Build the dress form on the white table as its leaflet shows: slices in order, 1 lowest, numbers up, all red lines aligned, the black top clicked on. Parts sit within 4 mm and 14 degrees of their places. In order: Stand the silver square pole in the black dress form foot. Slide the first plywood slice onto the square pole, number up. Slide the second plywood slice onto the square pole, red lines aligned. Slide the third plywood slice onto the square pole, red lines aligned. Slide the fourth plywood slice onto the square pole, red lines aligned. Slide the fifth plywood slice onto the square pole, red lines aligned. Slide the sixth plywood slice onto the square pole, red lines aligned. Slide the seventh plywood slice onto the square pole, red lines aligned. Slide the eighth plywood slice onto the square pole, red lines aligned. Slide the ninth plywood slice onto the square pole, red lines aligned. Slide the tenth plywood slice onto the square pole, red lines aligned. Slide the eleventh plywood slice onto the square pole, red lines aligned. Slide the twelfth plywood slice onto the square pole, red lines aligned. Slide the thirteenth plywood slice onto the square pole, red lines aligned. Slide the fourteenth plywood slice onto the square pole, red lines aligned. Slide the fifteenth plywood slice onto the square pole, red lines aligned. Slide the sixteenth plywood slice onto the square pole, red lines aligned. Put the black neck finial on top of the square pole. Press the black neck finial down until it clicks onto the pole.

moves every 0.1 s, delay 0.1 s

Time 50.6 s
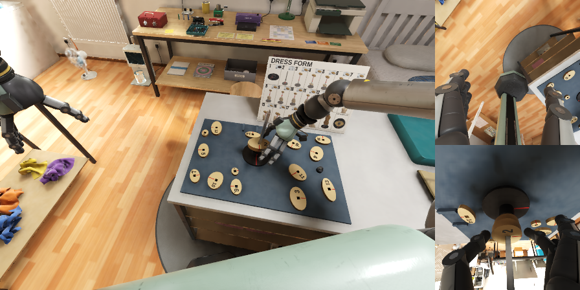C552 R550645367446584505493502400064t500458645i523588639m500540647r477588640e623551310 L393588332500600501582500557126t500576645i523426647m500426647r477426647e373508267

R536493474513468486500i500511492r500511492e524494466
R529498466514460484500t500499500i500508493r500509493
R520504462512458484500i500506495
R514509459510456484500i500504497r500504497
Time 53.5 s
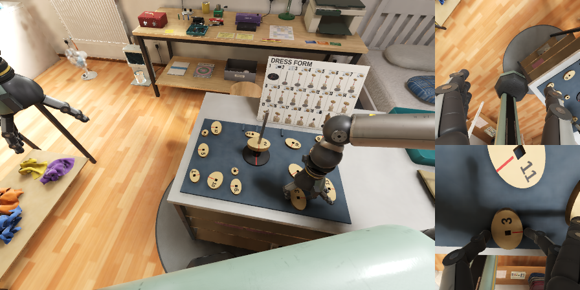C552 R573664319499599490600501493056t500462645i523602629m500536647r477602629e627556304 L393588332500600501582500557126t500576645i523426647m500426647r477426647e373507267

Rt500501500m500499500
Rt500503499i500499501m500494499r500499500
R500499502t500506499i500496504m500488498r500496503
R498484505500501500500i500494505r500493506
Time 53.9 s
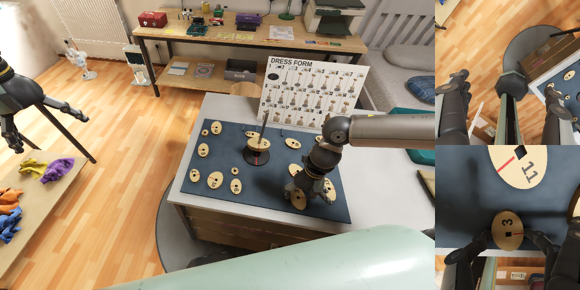C552 R572664319499599490600500493053t500464645i523602630m500535647r477601631e627556304 L393588332500600501582500557126t500576645i523426647m500426647r477426647e373507267

R495467509500504500500t500507499i500493506r500493505
R491455516501513499500t500508499i500494505r500495504
R488453520501522499500i500494505r500496503e505481491 Le492499483
R486453523500529499500i500494504r500495503
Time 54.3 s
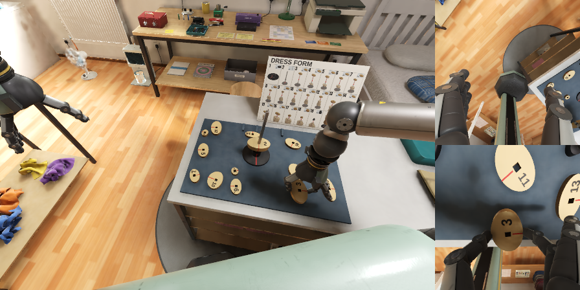C552 R570648324498600491598500480052t500464645i523594636m500534647r477592638e628550303 L393587332500600501582500557126t500576645i523426647m500426647r477426647e373507267

R486454524500533499500r500498502
R485455525500535499500i500497502r500498501e500476496
R485456525500535499500i500495503r500497502e498469497
R484456526500535500500e496468496
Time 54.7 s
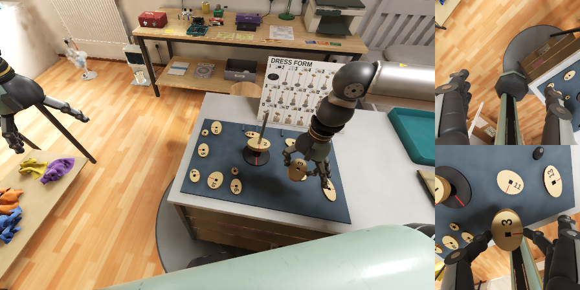C552 R563628334495600494577500436052t500464645i523589640m500534647r477588640e624539306 L393588332500600501582500557126t500576645i523426647m500426647r477426647e373508267

R483456527500535500500e495469496
R482458529500535501500e491467496
R481459532500535501500i500498501e490467496
R479463535499535502500e487471499
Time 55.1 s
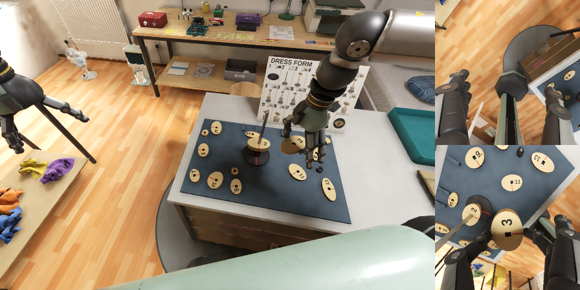C552 R556609345492600498534501406052t500464645i523585642m500534647r477585642e617524310 L393588332500600501582500557126t500576645i523426647m500426647r477426647e373508267

R476468538499533502500e483472502
R474480541499525501500i500498501r500501499e479476507
R473491542499517501500e477484511
R479502534500509501500i500498501r500500499
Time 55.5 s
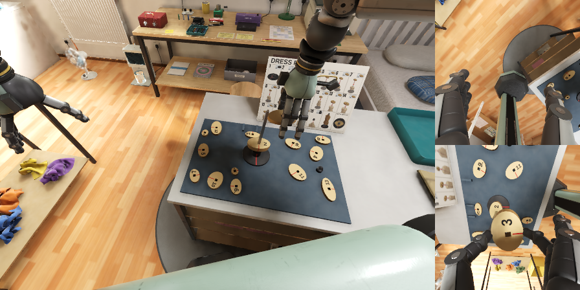C552 R547597359489599500495500400052t500464645i523583643m500534647r477585642e606516315 L393588332500600501582500557126t500576645i523426647m500426647r477426647e373508267

R486507524r500498501
R494506512i500498501r500496502
Rr500495503
hold
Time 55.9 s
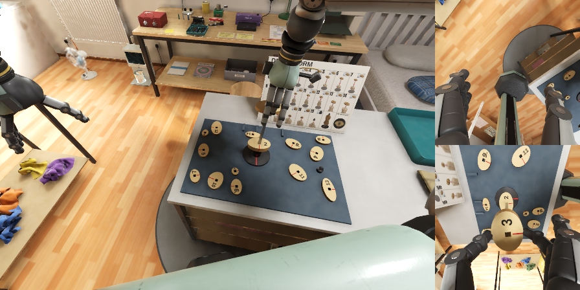C552 R541598369489599500487499401052t500464645i523581644m500534647r477584643e598515321 L393588332500600501582500557126t500576645i523426647m500426647r477426647e373508267

R500501502
hold
hold
R499501503
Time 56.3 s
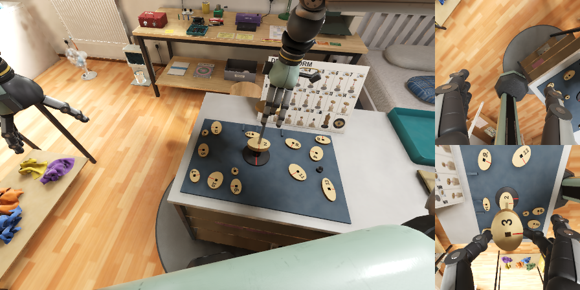C552 R541598369488599501487500401052t500464645i523581644m500534647r477580645e598515321 L393588332500600501582500557126t500576645i523426647m500426647r477426647e373508267

R499501503
hold
hold
R500503503
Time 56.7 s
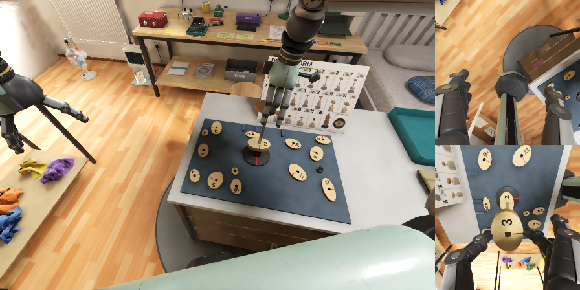C552 R540598369488599501487500401052t500464645i523581644m500534647r477580645e598515321 L393588332500600501582500557126t500576645i523426647m500426647r477426647e373508267

R501505503
R501506503500500501500
R500507502
R500507502
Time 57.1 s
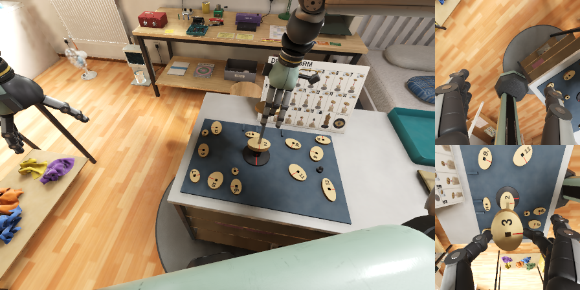C552 R541600369488599501487500401052t500464645i523581644m500534647r477580645e598516322 L393588332500600501582500557126t500576645i523426647m500426647r477426647e373508267

R500507502
R500507502
R500507502
R500506502
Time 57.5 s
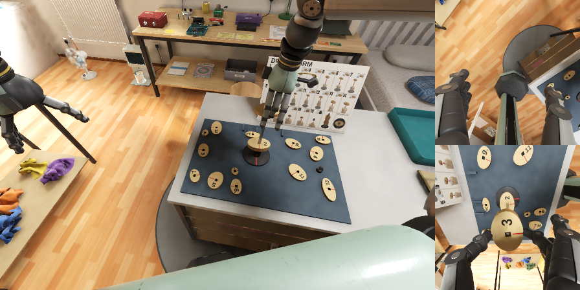C552 R541603369488599501487500401052t500464645i523581644m500534647r477580645e599518322 L393588332500600501582500557126t500576645i523426647m500426647r477426647e373508267

hold
hold
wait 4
R500500502
hold
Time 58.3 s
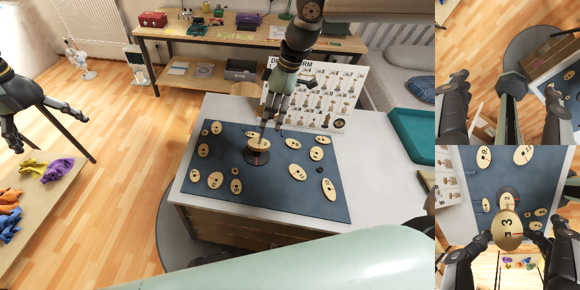C552 R541603369488599501487500401052t500464645i523581644m500534647r477580645e599518322 L393588332500600501582500557126t500576645i523426647m500426647r477426647e373508267

hold
hold
R500512501500501503500
R501523501500500507500t500506499m500491498r500501499
R503527501501500512500i500501499r500502498
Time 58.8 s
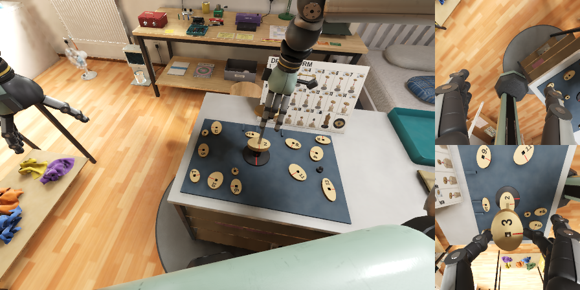C552 R541605369486599502487500401052t500464645i523581644m500534647r477580645e600519322 L393588332500600501582499557126t500576645i523426647m500426647r477426647e373508267

R503525501502500516500m500492499
R503524501502500517500t500505499i500502498r500502499e546533471
R502523501502500517500i500503498r500503499
R502524502502500517500
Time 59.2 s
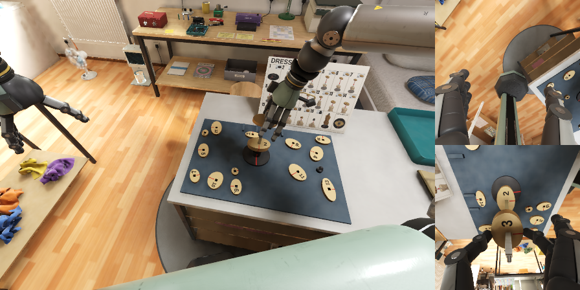C552 R541616369463593504487499401052t500464645i523582643m500534647r477582643e615534315 L393588332500600501582500557126t500576645i523426647m500426647r477426647e373508267

R502526502502500516500i500503499r500502499
R502532502501500512500
R502539502501500507500r500502499
R501543502500500503500i500501499
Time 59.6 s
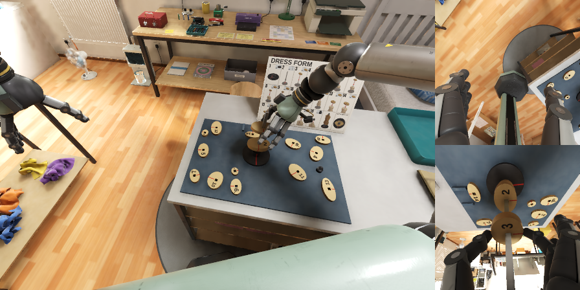C552 R542628369445583506487499401052t500464645i523585642m500534647r477584642e621545312 L393588332500600501582500557126t500576645i523426647m500426647r477426647e373508267

R500541501
R500532501
R500523501
R500512502
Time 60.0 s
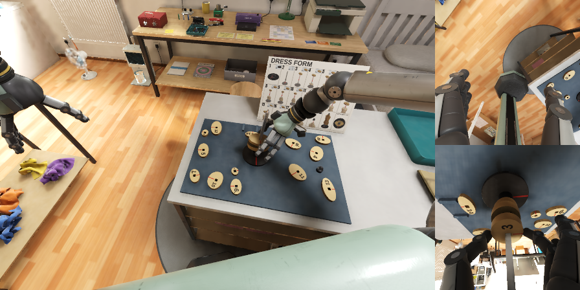C552 R542643369444583506487499401052t500464645i523586641m500534647r477586641e619550314 L393588332500600501582500557126t500576645i523426647m500426647r477426647e373508267

hold
hold
hold
hold
R500503502
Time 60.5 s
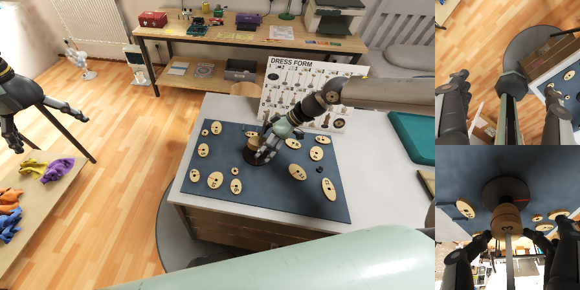C552 R542644369444583507487499401052t500464645i523586641m500534647r477586641e619550314 L393588332500600501582500557126t500576645i523426647m500426647r477426647e373508267

hold
R501503501
hold
R500503502
hold
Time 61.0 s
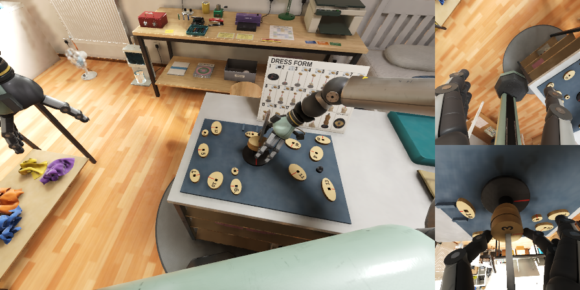C552 R542644369444583507487499401052t500464645i523586641m500534647r477586641e619550314 L393588332500600501582500557126t500576645i523426647m500426647r477426647e373508267

R500503502t500502500m500496500
R501503502t500499500m500499500
Rm500501500
Rt500499500
Rt500499500m500501500
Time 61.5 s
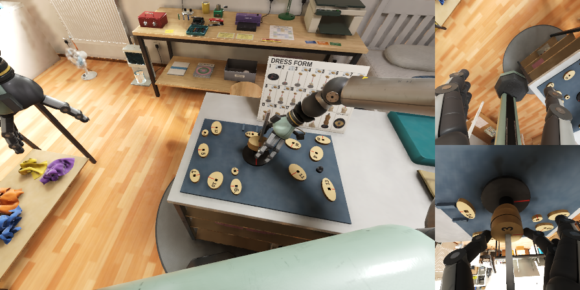C552 R542644369444583506487499401055t500463645i523586641m500535647r477586641e619550314 L393588332500600501582500557126t500576645i523426647m500426647r477426647e373508267

Rm500501500
R510500500499502499500t500495500i500501499m500505500r500501499
R528496498497505499500t500495500i500509495m500505500r500508494
R541493496492513496500i500512492r500512491
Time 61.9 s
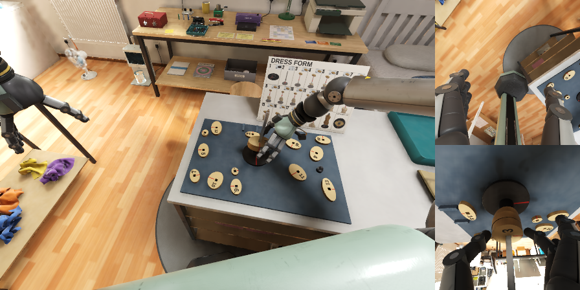C552 R548643368445583507483497401062t500460645i523589639m500539647r477588640e622550311 L393588332500600501582500557126t500576645i523426647m500426647r477426647e373508267

R544492496485526493500i500511492r500511492
R542492497481536490500i500508494r500509493
R540494498481540489500r500506496
R539497499483542488500i500503497
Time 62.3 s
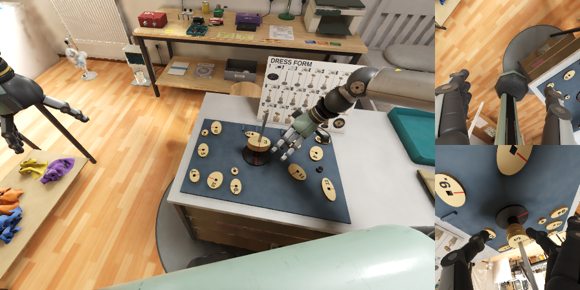C552 R567640366460591508439480423065t500458645i523601630m500540647r477601630e627549304 L393588332500600501582500557126t500576645i523426647m500426647r477426647e373508267

R540500500485544488500r500502499
R539505501487544489500i500501499
R539509503489545489500
R539513504492546489500r500501499e507499487
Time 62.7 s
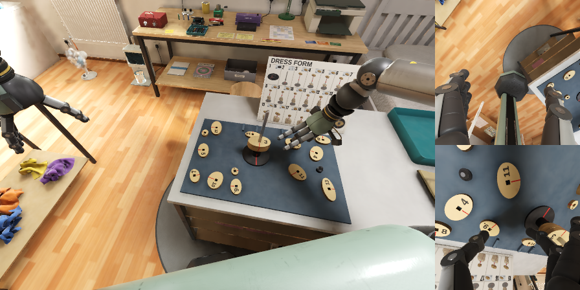C552 R582641366478597509405481474065t500458645i523602629m500541647r477602630e628549302 L393588332500600501582500557126t500576645i523426647m500426647r477426647e373508267

R536516507495545489500
R535522507497542490500
R535527507499535491500 L499501502
R529528506500524494500
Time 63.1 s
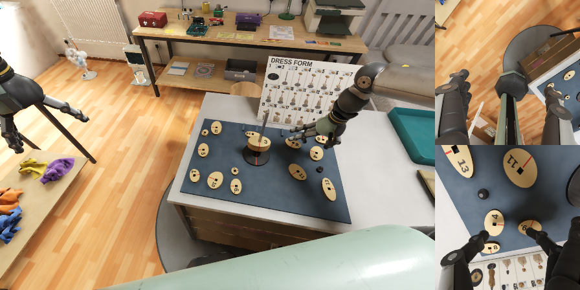C552 R601650368501600509410497543065t500458645i523602629m500541647r477601630e626550306 L393587332500600501582500557126t500576645i523426647m500426647r477426647e373508267

R518526505500512497500
R509519503
hold
hold
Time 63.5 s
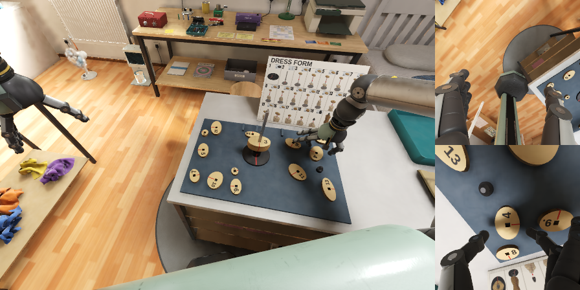C552 R606657369505599509415499552065t500458645i523602629m500541647r477601630e625552307 L393587332500600501582500557126t500576645i523426647m500426647r477426647e373508267

hold
hold
R500510502t500502500m500498500
R500517502t500505500m500495500
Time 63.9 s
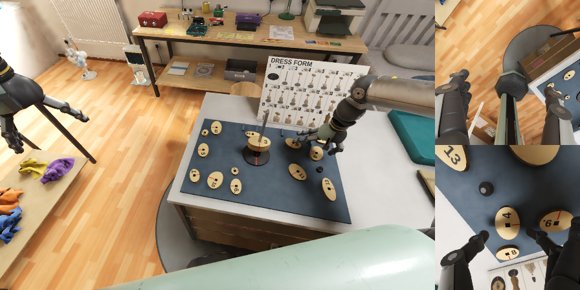C552 R606658369504599509415499552065t500458645i523602629m500540647r477601630e625553308 L393587332500600501582500557126t500576645i523426647m500426647r477426647e373508267

R500518502
R500515502t500505500m500495500
R500511501t500505500m500495500
R500508501t500505500m500495500
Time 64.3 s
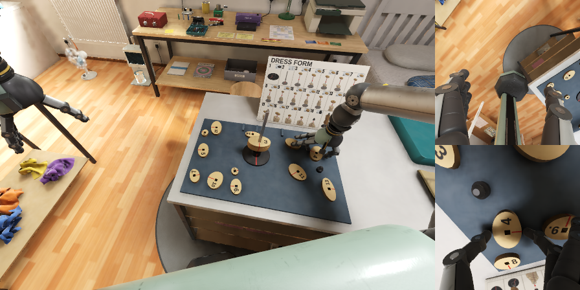C552 R606664369505599509415499552055t500462645i523602629m500535647r477601630e623555309 L393587332500600501582500557126t500576645i523426647m500426647r477426647e373508267

Rt500505500m500494500
R501503501t500501500m500499500
Rt500503499i500499501m500494499r500500499
R501500501t500506499i500494505m500489498r500497502
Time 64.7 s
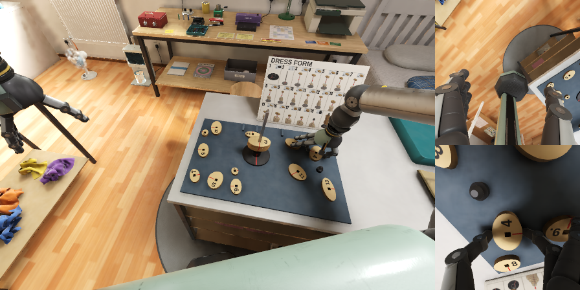C552 R606664369504599509415499552050t500465645i523602629m500533647r477601630e623555309 L393587332500600501582500557126t500576645i523426647m500426647r477426647e373508267

R500484501499498500500r500494505
R498465502499495500500t500507499i500494505m500489498r500494505
R495451503499487500500i500494505r500495503
R492446502498479499500t500508499i500493505r500496502
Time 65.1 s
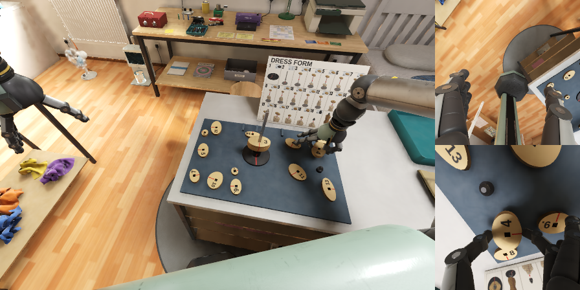C552 R605651369503600509410499543048t500465645i523595635m500532647r477592638e626551306 L393587332500600501582500557126t500576645i523426647m500426647r477426647e373508267

R487447502497471499500i500493505r500497502
R483450502497465500500i500493504r500493504e509483484
R479452503497462500500i500493504e506481488
R475453503497462500500e503477491
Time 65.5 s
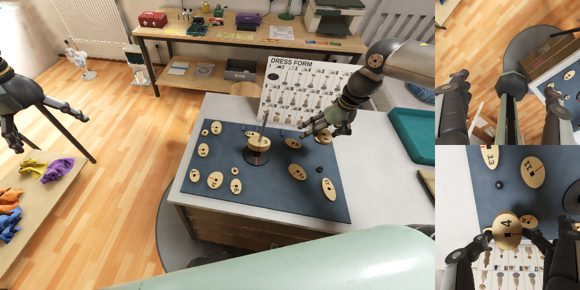C552 R598629369500600508400500496048t500466645i523586641m500532647r477585642e626544305 L393588332500600501582500557126t500576645i523426647m500426647r477426647e373508267

R471456502498463500500i500494503r500496502e500474493
R467460502498463501500e498472494
R462464502498463501500i500495502r500497501e496473496
R459466502499463501500e494474497
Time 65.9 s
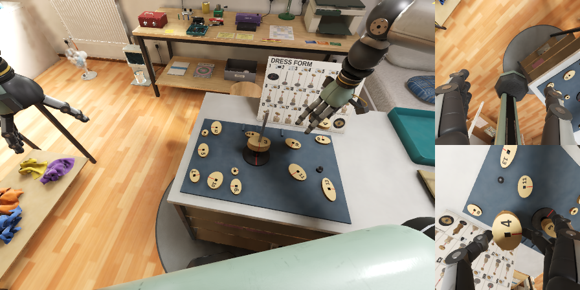C552 R586612369496600505414499449048t500466645i523581644m500532647r477581644e622534308 L393588332500600501582500557126t500576645i523426647m500426647r477426647e373508267

R457470502500463502500i500497501r500497501e492471496
R455473503500464502500e490471496
R451477502501464502500e486470497
R449484502501467502500e485474499
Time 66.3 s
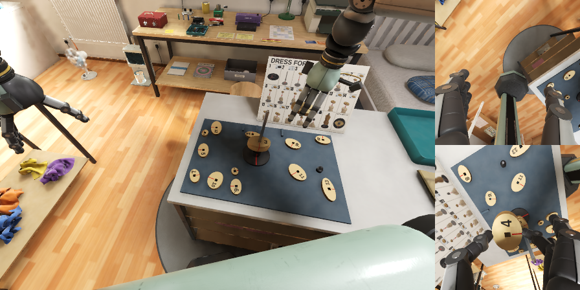C552 R564598369491600502460499408048t500466645i523578645m500532647r477578645e610518313 L393587332500600501582500557126t500576645i523426647m500426647r477426647e373508267

R448492502501475502500e486482502
R449501503500483502500e487490505
R461508502500491502500e493496503
R474509502500497501500
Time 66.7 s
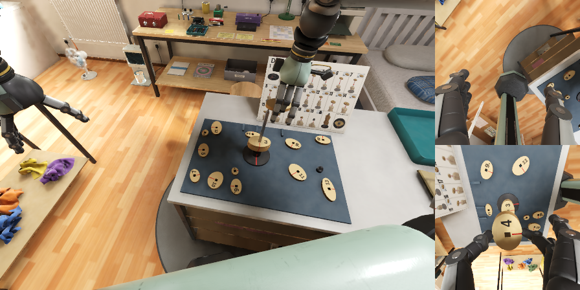C552 R545597369489599501487499401048t500466645i523578645m500532647r477578645e601514318 L393588332500600501582500557126t500576645i523426647m500426647r477426647e373508267

R488507502
hold
hold
hold
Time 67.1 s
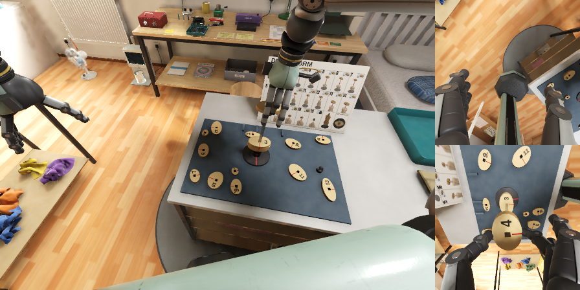C552 R541599369489599501487499401048t500466645i523578645m500532647r477578645e597514321 L393588332500600501582500557126t500576645i523426647m500426647r477426647e373508267

hold
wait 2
R500500503
hold
hold
